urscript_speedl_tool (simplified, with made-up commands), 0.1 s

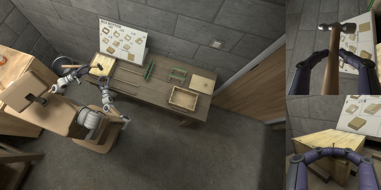R -369 1303 610, -24 0 97, 97 0 24, 0, tips 0 -7 130, 0 5 131. L -430 1118 601, 84 -14 52, 13 99 6, 15, tips 0 17 146, 0 -15 146. Base. Camera 1385, -1 95 31, 100 1 0

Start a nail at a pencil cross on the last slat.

right: speedl(in_tool([-0.006, 0.001, -0.003, 0.00, 0.00, 0.00]), a=5)
right: rq_move(255)
right: set_thumb([0.000, 0.000, 0.000])
right: set_index([0.000, 0.000, 0.000])
left: speedl(in_tool([-0.001, 0.002, -0.010, 0.05, 0.00, -0.02]), a=5)
left: rq_move(255)
left: set_thumb([0.000, 0.000, 0.000])
left: set_index([0.000, 0.000, 0.000])
set_base([0.000, 0.000, 0.00])
